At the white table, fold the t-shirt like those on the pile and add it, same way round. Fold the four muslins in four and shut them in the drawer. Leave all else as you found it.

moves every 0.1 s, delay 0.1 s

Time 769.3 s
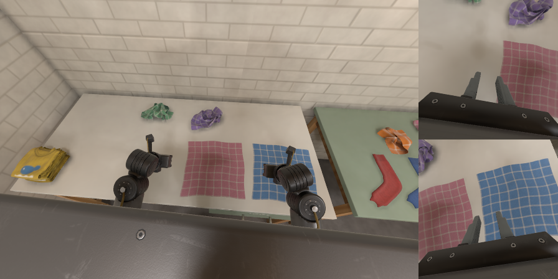C557 R572664319505587550600500490034e574645221 L455664330505587550599500490034e435645233 E506557

R495501507498494498500 L503501504499505502500
R493502511498492497500 L505502507498508504500
R492503513497490496497 L505504509498511505497
R490505515496487495500 L506505511497513506500
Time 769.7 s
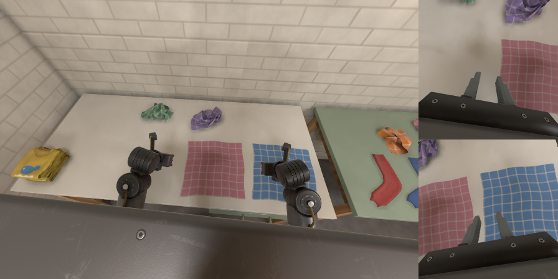C557 R569665323503588547600495501034e571646226 L456665333506588547598504479034e440646237 E506557

R489505516496486495500 L507505511497513506500
R490506517496486494500 L507505512497514506500
R490506517496486494500 L507507511497514506500
R491507517496486495500 L507507512497514506500
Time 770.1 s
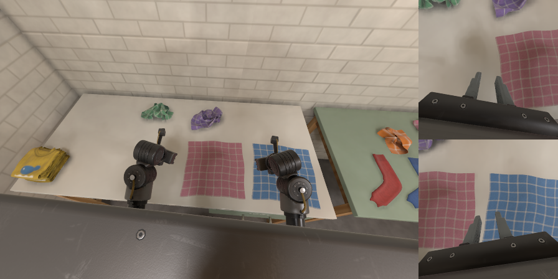C557 R565667329502590543597489519031e569646233 L459667337508590542592510462031e445646242 E506557

R490508516496486495500 L507507512497514506500
R491508516496486495497 L507508512497514506497
R491508516496485495500 L507508512498513506500
R491508516496486495500 L506508513498513506500
